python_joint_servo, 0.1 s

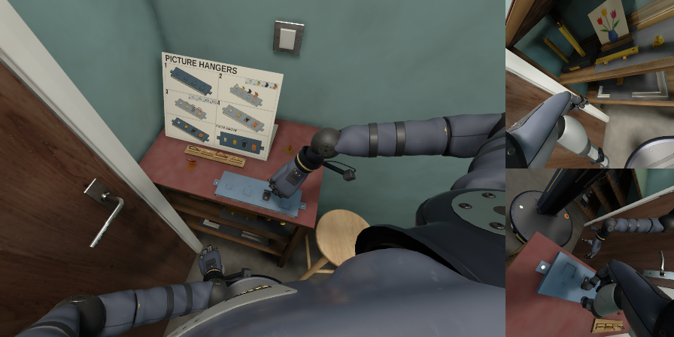R joints 53 70 -87 120 80 -43 -90, 381 -226 934, 48 1 -87, -52 81 -28, 5, tips 15 33 125, 16 61 125, 6 43 75, -10 40 66, -22 39 60. L joints 27 14 -114 72 -16 -64 121, 291 45 641, 0 0 -100, -100 0 0, 96, tips 15 12 123, 21 -106 124, 4 -106 125, -13 -107 122, -28 -104 102. Torso joints 837. Base. Head -21 57. Camera 115 -26 1535, 50 -20 -84, -37 -93 0
right.servo_j([0.919, 1.227, -1.526, 2.100, 1.405, -0.751, -1.567])
right.gripper.move(0.005)
right.move_thumb(0.015, 0.033, 0.125)
right.move_index(0.016, 0.061, 0.125)
right.move_middle(0.006, 0.043, 0.075)
right.move_ring(-0.010, 0.040, 0.066)
right.move_little(-0.022, 0.039, 0.060)
left.servo_j([0.476, 0.246, -1.991, 1.259, -0.283, -1.119, 2.120])
left.gripper.move(0.096)
left.move_thumb(0.015, 0.012, 0.123)
left.move_index(0.021, -0.106, 0.124)
left.move_middle(0.004, -0.106, 0.125)
left.move_ring(-0.013, -0.107, 0.122)
left.move_little(-0.028, -0.104, 0.102)
torso.move(0.837)
base.move(0.000, 0.000, 0.000)
head.move(-0.375, 1.003)

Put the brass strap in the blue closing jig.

right.servo_j([0.942, 1.277, -1.522, 2.088, 1.392, -0.767, -1.437])
right.gripper.move(0.004)
right.move_thumb(0.015, 0.032, 0.125)
right.move_index(0.016, 0.062, 0.125)
right.move_middle(0.006, 0.043, 0.074)
right.move_little(-0.021, 0.039, 0.060)
left.servo_j([0.475, 0.245, -1.992, 1.258, -0.283, -1.119, 2.120])
head.move(-0.374, 1.001)
